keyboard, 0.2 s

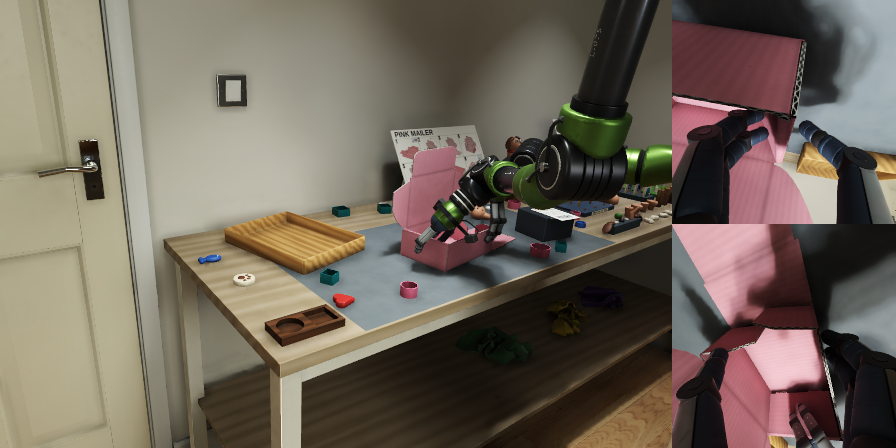R 395 408 1221, -19 98 10, 47 18 -87, 106, tips 0 -73 147, 12 48 148, -12 54 151. L 238 426 1115, -30 82 49, -74 12 -66, 35, tips 0 25 146, 12 -29 148, -12 -24 146. Base. Camera 1277, 1 32 95, 100 -3 0

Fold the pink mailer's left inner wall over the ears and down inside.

R> x15 L> f10 x3 index 0 2 -1
